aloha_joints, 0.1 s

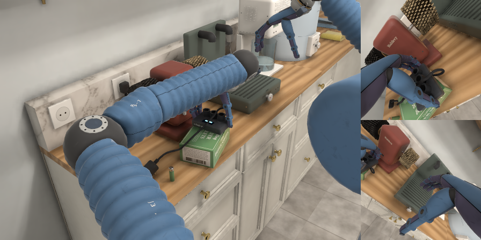R joints 36 80 15 111 82 -98 18, 544 -639 257, 0 0 -100, 100 0 0, 116, tips 15 -27 139, 23 111 142, 6 111 142, -11 112 137. L joints 110 -12 -89 85 64 -95 98, 621 -391 86, 0 0 -100, -100 -5 0, 105, tips 15 15 142, 23 -105 142, 6 -105 142, -11 -105 137. Torso joints 230. Camera 90 355 636, 58 -63 -52, -76 -65 -5
[1.917, -0.204, -1.551, 1.478, 1.113, -1.663, 1.709, 0.91, 0.015, 0.015, 0.142, 0.023, -0.105, 0.142, 0.006, -0.105, 0.142, -0.011, -0.105, 0.137, 0.627, 1.397, 0.268, 1.939, 1.439, -1.716, 0.317, 1.00, 0.015, -0.027, 0.139, 0.023, 0.111, 0.142, 0.006, 0.111, 0.142, -0.011, 0.112, 0.137, 0.230]

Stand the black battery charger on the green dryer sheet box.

[1.916, -0.204, -1.552, 1.480, 1.113, -1.664, 1.710, 0.88, 0.015, 0.016, 0.142, 0.023, -0.105, 0.142, 0.006, -0.105, 0.142, -0.011, -0.105, 0.137, 0.627, 1.397, 0.268, 1.938, 1.439, -1.716, 0.317, 1.00, 0.015, -0.027, 0.139, 0.023, 0.111, 0.142, 0.006, 0.111, 0.142, -0.011, 0.111, 0.137, 0.230]
